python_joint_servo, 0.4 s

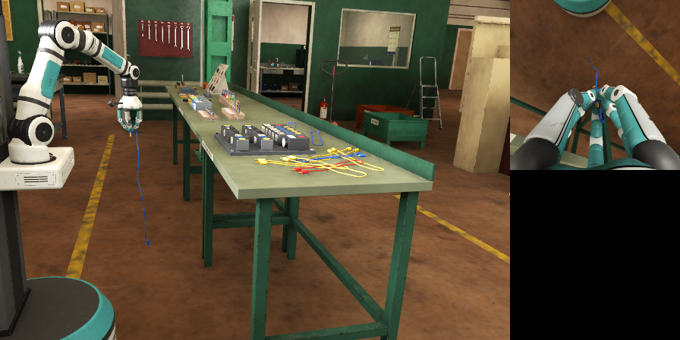R joints -52 18 98 0 64 -21, 387 414 893, 0 0 -100, 30 95 0, 10, tips 0 -7 147, 11 -1 145, 6 15 150, -7 15 150, -11 -2 147. Torso joints 494. Base. Camera 419 -1627 1259, 26 93 -26, 97 -26 4
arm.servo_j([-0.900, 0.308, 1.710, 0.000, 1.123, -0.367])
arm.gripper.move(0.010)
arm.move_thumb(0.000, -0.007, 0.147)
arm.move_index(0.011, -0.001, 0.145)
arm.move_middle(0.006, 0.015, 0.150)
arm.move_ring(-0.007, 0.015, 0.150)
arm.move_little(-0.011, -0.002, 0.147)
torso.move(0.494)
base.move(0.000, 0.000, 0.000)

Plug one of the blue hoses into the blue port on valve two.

arm.servo_j([-0.901, 0.308, 1.711, 0.000, 1.122, -0.367])
arm.gripper.move(0.000)
arm.move_thumb(0.000, 0.012, 0.134)
arm.move_index(0.007, -0.003, 0.144)
arm.move_middle(-0.003, 0.001, 0.142)
arm.move_ring(0.003, 0.001, 0.142)
arm.move_little(-0.007, -0.003, 0.145)
torso.move(0.499)
